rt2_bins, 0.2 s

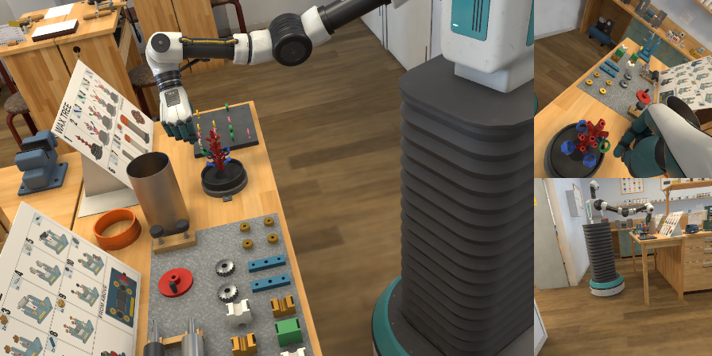R 551 -416 996, -8 4 -100, 41 91 0, 0, tips 8 50 118, 19 41 119, 6 44 69, -10 40 62, -21 40 56. Base. Camera 870 634 1657, -34 -72 -60, -83 53 -16

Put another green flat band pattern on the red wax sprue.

0 109 106 126 128 124 124 222 128 125 128 128 133 129 128 127 129 128 128 129 128 128 130 128 128 128
